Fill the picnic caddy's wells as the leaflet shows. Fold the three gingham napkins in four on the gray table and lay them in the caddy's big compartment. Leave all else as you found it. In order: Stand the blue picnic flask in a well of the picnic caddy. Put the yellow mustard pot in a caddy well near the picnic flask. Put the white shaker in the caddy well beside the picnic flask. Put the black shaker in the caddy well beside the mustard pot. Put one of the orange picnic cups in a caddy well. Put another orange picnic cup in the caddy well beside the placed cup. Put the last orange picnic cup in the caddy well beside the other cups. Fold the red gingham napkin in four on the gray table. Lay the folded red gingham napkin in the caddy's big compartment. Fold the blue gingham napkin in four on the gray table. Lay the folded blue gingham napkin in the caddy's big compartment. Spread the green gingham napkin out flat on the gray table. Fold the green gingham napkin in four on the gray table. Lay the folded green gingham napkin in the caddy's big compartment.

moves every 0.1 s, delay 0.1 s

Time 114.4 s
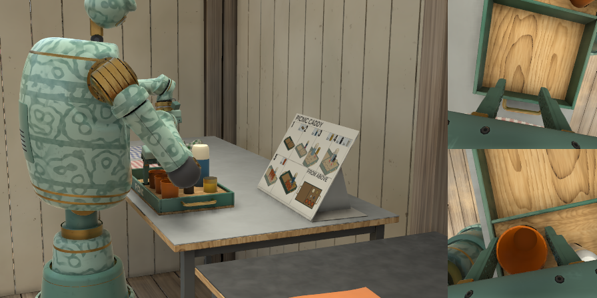C511 R445631755486594532592500538067e473602672 L449611809507598481406500465050e378560846

R500495499
R500490499e502499504
R500485498e505496505
R500481498e508492506
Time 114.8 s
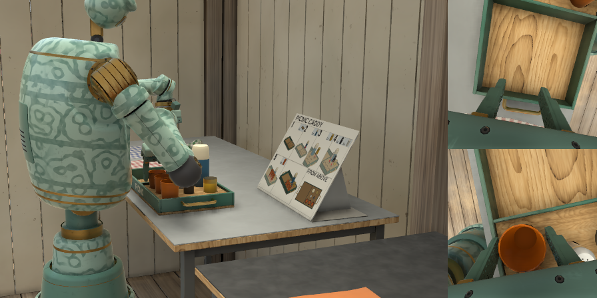C511 R445628754486594532592500538067e474602673 L449611809507598481406500465050e378560846

R501480497e510490506
R502481495499500499500
R504481492498500499500
R506481488497500499497
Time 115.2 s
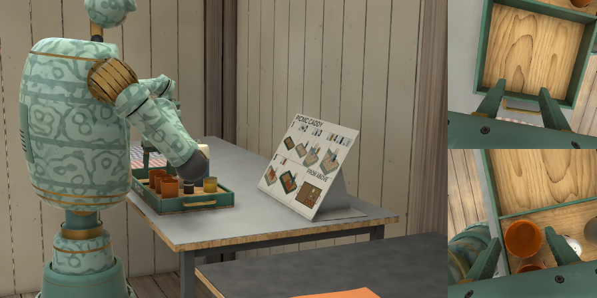C511 R446619753487594531592500538067e478598675 L449611809507598481406500465050e378560846

R509481483495500498497
R511483479494500498497 L499500498
R512487477493500498500e520478493 L499500493501500500500
R512492475493500498497 L498500486502500501500
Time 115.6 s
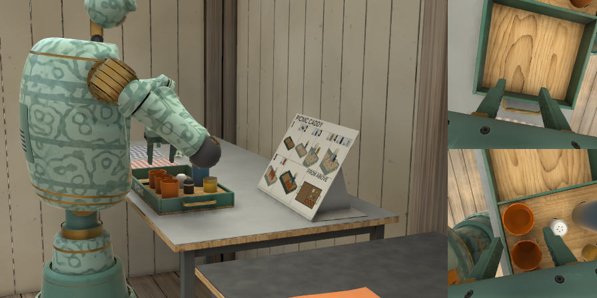C511 R450612745490596525592500538062e487589675 L449611809507598481406500465050e378560846

R513497473494500498500 L498500478503499501500
R514500470494500498497 L497500471504499501497
R515500467494500497500e512488476 L496499464504499502500
R516500464493500497497e510488473 L495499460505500502500
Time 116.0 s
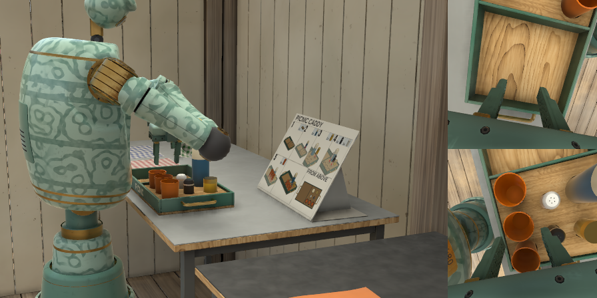C511 R456610733493598517592500538056e494582668 L448611799505599486407500464047e383563845

R516500462493500498500 L494500457505500502500
R516500462494500498497 L494500456505499502500
R516500463494500498500 L495500457505499503500
R515500466494500498496e502490470 L496499460505499503500
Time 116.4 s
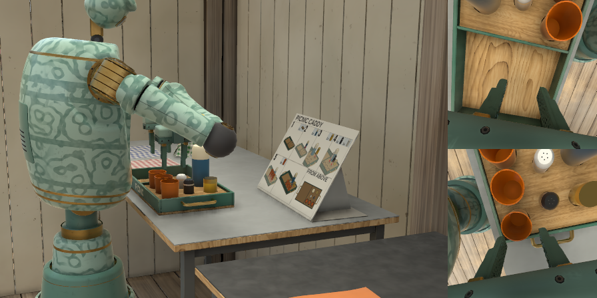C511 R463611718497600508592500538050e498577654 L446611780503600494407500464047e399569841

R513500471495500498500 L496499466505499502500
R510500477496500498500 L495499472503499501500
R507500484497500499500 L497499480502499501500
R504500490 L498500488e514502490
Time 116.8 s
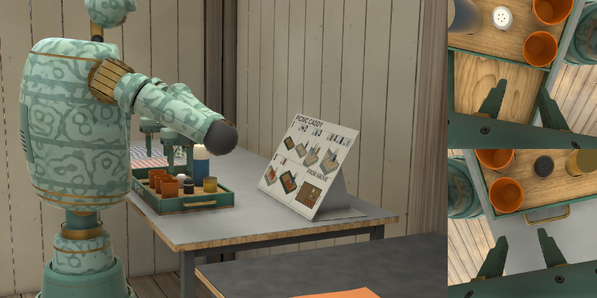C511 R468611706499600502593500538046e498573642 L445611766500600500407500462047e418570834

R502500495499500500500 L499500495
L499500499500500500500
hold
hold
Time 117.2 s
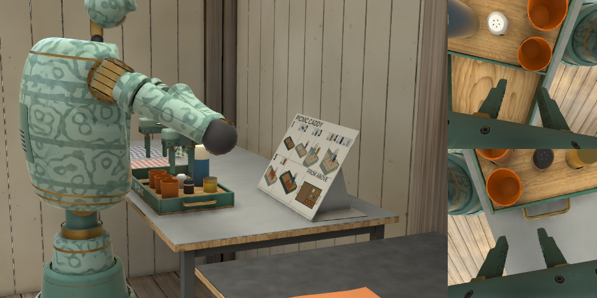C511 R469611704499600500592501538046e498572640 L444611765500600501407500462047e422570832

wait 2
B500502500
B500506500
R499499501 B500512500
B500518500
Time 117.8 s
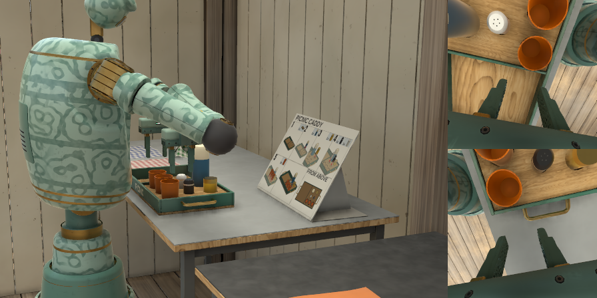C511 R469611705499600500592501538046e497572641 L444611765500600501407500462047e422570833

B499523500
B499528500
B499533500
B499538500
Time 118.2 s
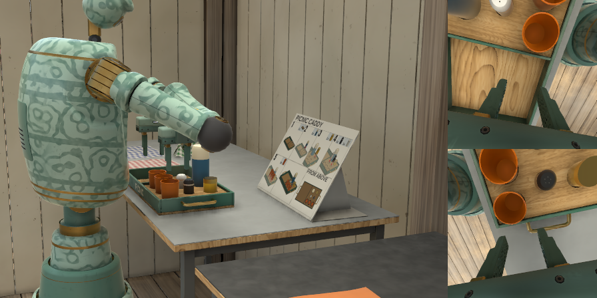C511 R465611714499600500592501538046e494572649 L440611774500600501407500462047e418570841

B499543500
B499546500
B499550499
B498553499
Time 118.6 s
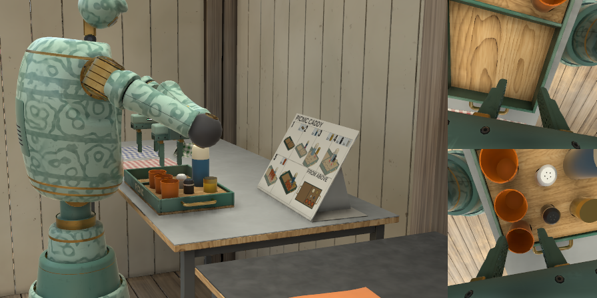C511 R458611730499600500592501538046e487572666 L433611790500600501407500462047e411570858

B498556500
B498558500
B499560500
B499561500
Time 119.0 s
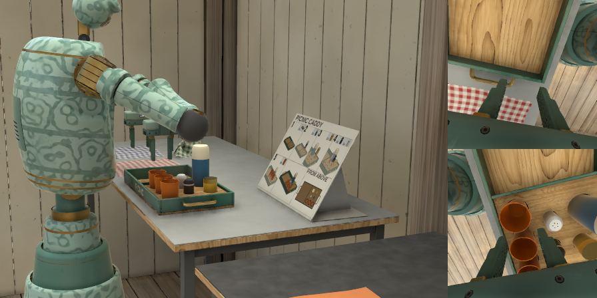C511 R448611752499600500593501538046e477572687 L424611812500600501407500462047e402570879

B499562500
B498562499
B498561499
B498561500
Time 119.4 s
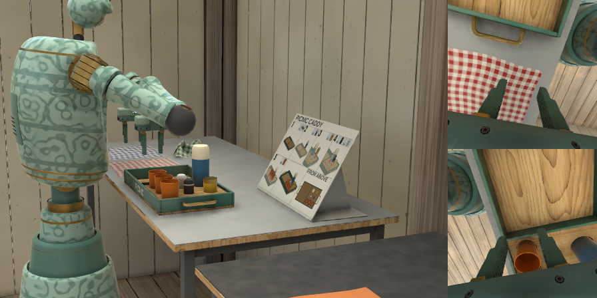C511 R438611776499600500593501538046e467572712 L414611837500600501407500462047e392570904

B498559500
B499557500
B499555500
B499552500
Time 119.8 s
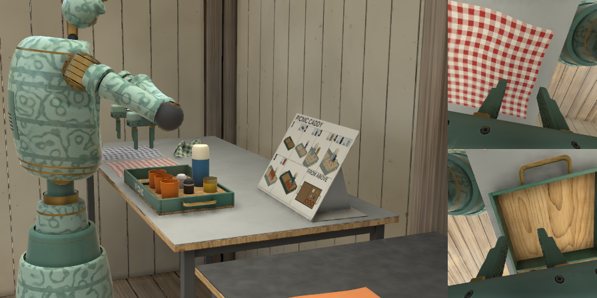C511 R428611800499600500593501538046e457572735 L404611860500600501407500462047e382570927

B498549500
B498545500
B499541500
B500537499
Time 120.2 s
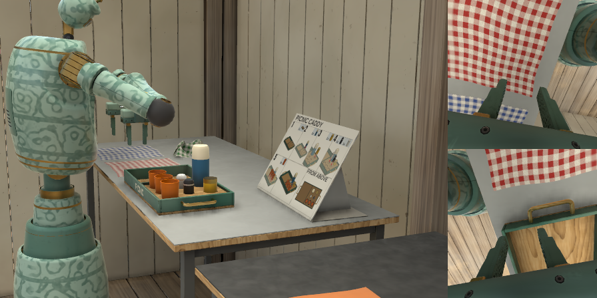C511 R420611819499600500593501538046e448572755 L395611880500600501407500462047e373570946

B499532499
B499527500
B499522500
B500517500
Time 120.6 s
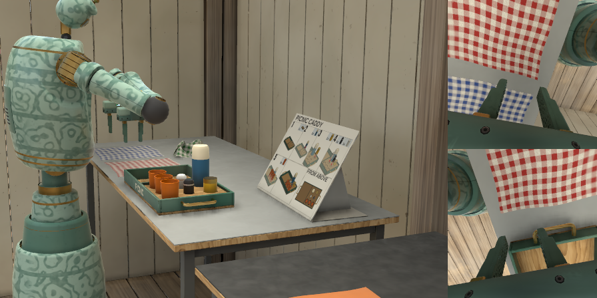C511 R414611832499600500593501538046e443572767 L390611893500600501407500463047e368570959

B500511500
hold
hold
hold
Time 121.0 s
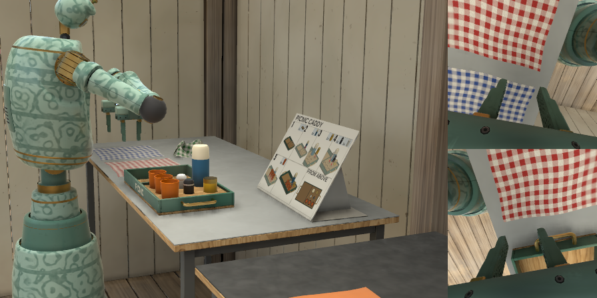C511 R412611837499600500593501538046e441572772 L388611897500600500407500463047e366570964

hold
hold
R498505500500500500497 L498505499500500500497
R496512499500500500496 L497511498500500500494
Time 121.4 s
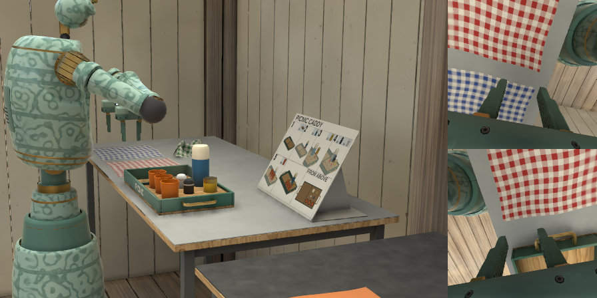C511 R412611837499600500593501538046e441572772 L388611897500600501407500463047e366570964

R493521499 L495520497
R491529499500500499497 L494527497
R489534498e479531494 L493532496
R489536498e475532492 L493533496499500499496e477530492
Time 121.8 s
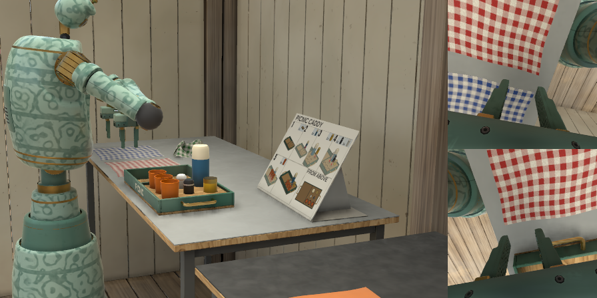C511 R410619836500600500593500538039e437579771 L387619896499600501407500463041e362577963

R491534498e475527492 L494532496e476527492
R492531499e477522492 L494530497e478522492
R494527499 L495527498e482517493
R496524498500500500497 L496524499e484514494
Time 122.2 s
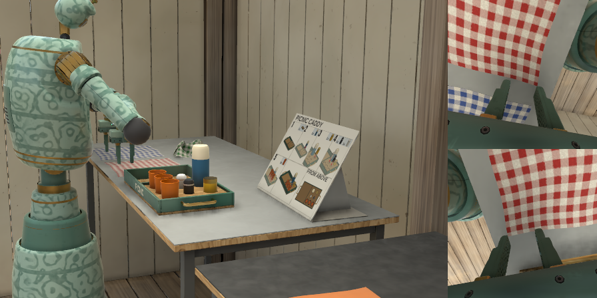C511 R406635836500600500593500538039e425593767 L384634894500600500407500462037e351590959

R498520499 L498520499e487510495
R499516500 L499516499
R499511500 L499510499
R500506499 L499506500
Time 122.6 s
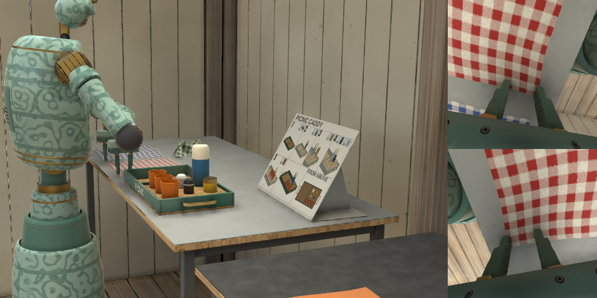C511 R405643835500600500593500538036e421595765 L383642894500600500407500463037e348593957

R500503500 L500503500
R500503500 L500502500
L500502500500500500497
hold
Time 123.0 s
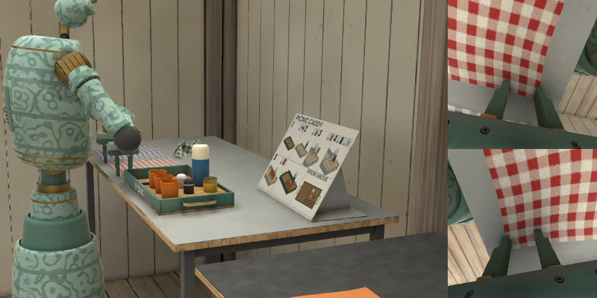C511 R405644835500600500593500538036e420596765 L383644894501600500407500463037e347593957

hold
hold
hold
R501503500500500500494 L500502500500499501496
R502502500500500500490 L502502501500499501490
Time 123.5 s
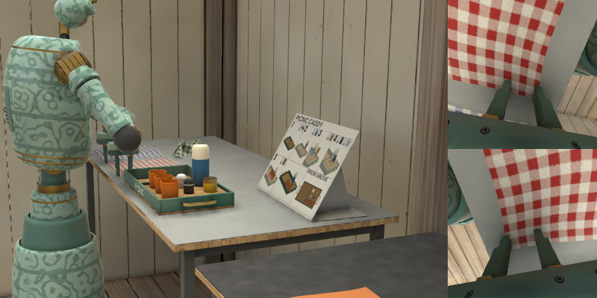C511 R405644835500600500593500538035e420596765 L383644894501600500407501462031e347593957

R503502501 L502502501
R503502501500500500494 L503502501500500500496
R504502501 L503502501
R504502501500500500495 L503502502500500500495
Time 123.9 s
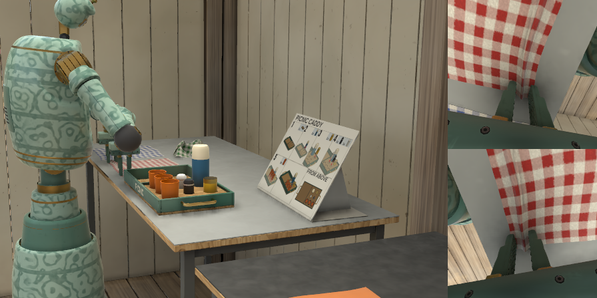C511 R406644836500600500593500538020e420596765 L384644894501600500407501462020e347593957

R504502501 L504502502
R503502501500500499495 L504502502500500501496
R503502501 L504502502
R503502501500500500497 L503502502500500500497
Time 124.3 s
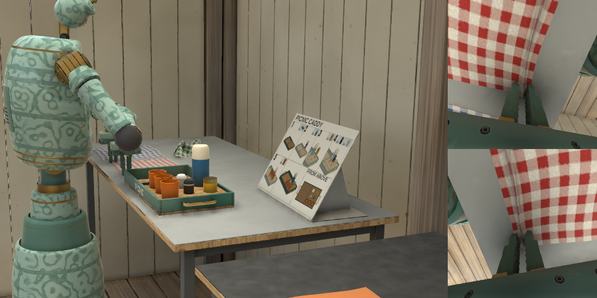C511 R407644836500600500592500538010e421595766 L385644895500600500407500462011e348593957

R504502501 L503502501
R504502501500500500495 L503502501500500500495
L503502501
R503502500 L502502501
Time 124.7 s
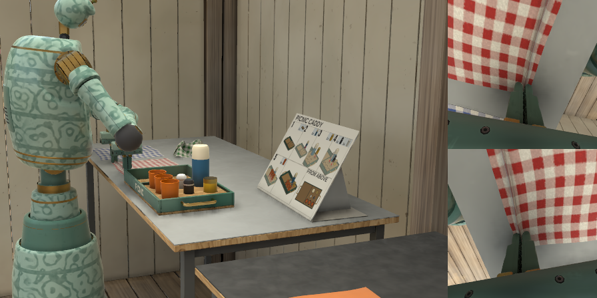C511 R408644837500600500592500538002e421595766 L386644895500600500407500462002e348593957

L502502501
hold
R501502500
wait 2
R502496501 L502496501
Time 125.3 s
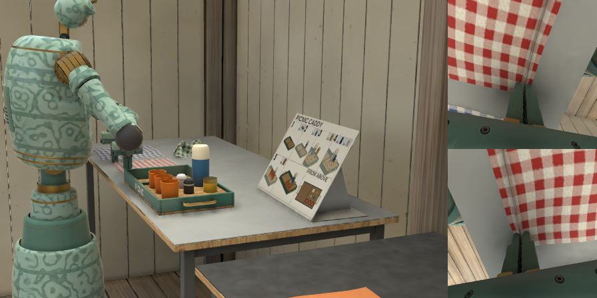C511 R408644837500600500592500538002e421595766 L387644895500600500407500462002e348593957

R504490501 L504490502
R506483502 L506483503
R507479503 L507479503
R509480504499500501500 L508480503500500501500
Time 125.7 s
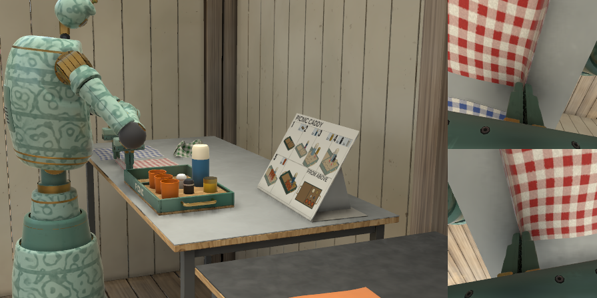C511 R410639837500600500592500538002e424593767 L389639896500600500407500462002e351591958

R510482504 L510483504
R512484504499500502500 L512484504499500502500
R513484504499500503500 L513484504499500503500
R514485504499500503500 L514485505499500504500
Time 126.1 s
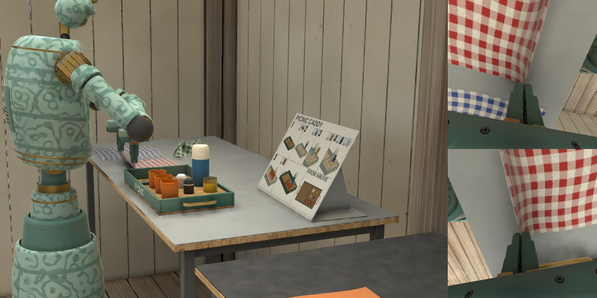C511 R415632839498600499592502538002e430588770 L393631898498600499407498462002e356585960

R515487505498500503500e509491507 L515487505498500504500e511492501
R516488506498500504500 L516489506498500504500
R516489506498500505500 L516489506498500504500
R517490505498500505500 L517490506498499505500
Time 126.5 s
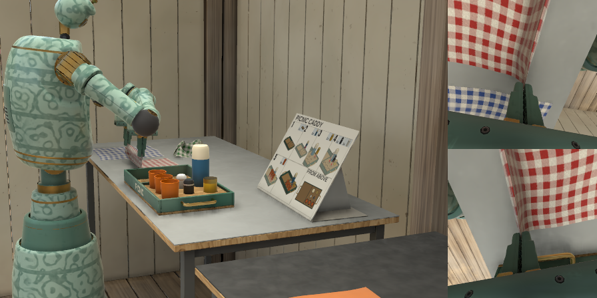C511 R422626842492600497592509538002e434583773 L400626900492600496408491463002e361581960

R518491505498500505500 L517491506498500505500
R518493506498500505500 L518493506498500505500
R518496506498500506500 L518496506498500506500
R518499506498500506500 L518499507498500506500
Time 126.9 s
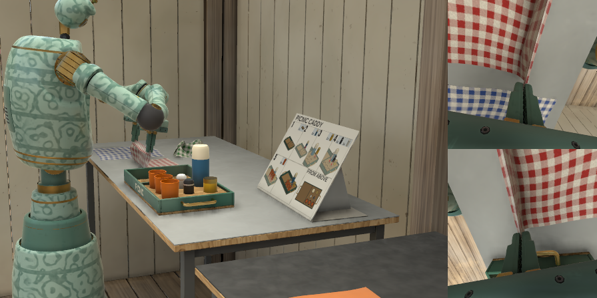C511 R429623844484599493591517538002e438579776 L407622903484598493409483463002e366577960

R519502506497500506500 L518502507498500506500
R518505506497500506500 L518505507498500506500
R518507506498500505500e500503514 L518507507498500506500e510504489
R518508506498500505500e499504515 L518508506498500505500
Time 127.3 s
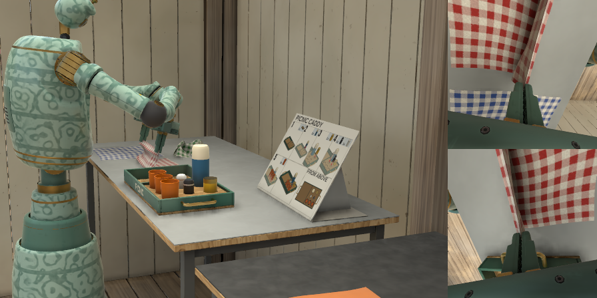C511 R437624847475596490589527537002e440577781 L415624906475596490411473464002e372575957

R517510505498500505500e500503516 L516510506498500505500
R516511505498500505500e500503516 L515512506498500505500
R516513505498500505500 L516514505498500504500
R516515505498500504500 L515515505499500504500
